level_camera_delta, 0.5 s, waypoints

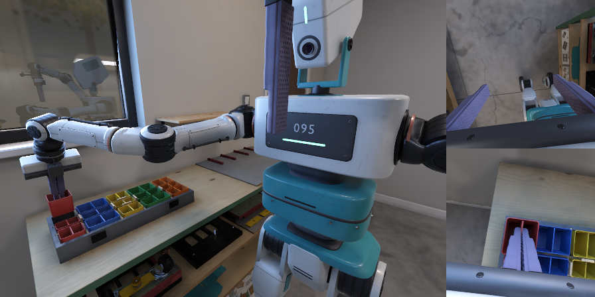R -535 319 601, -27 93 25, 70 1 72, 2. L 108 30 171, 0 100 0, -72 0 69, 128. Base. Camera 443, 0 26 97, 100 2 0

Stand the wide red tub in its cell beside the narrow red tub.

R499511502498501498498 L500500500
